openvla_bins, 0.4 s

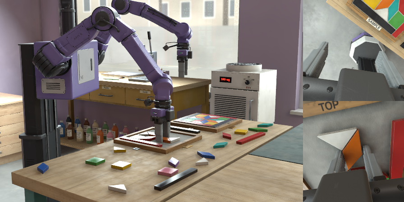R 44 145 1618, 1 98 17, -61 14 -78, 38. L 159 -137 2065, 1 99 17, -22 17 -96, 94. Base. Camera 445, -1 -99 -17

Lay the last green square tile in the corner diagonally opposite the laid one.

121 110 118 128 127 128 102 128 128 128 128 128 128 255 128 128 128
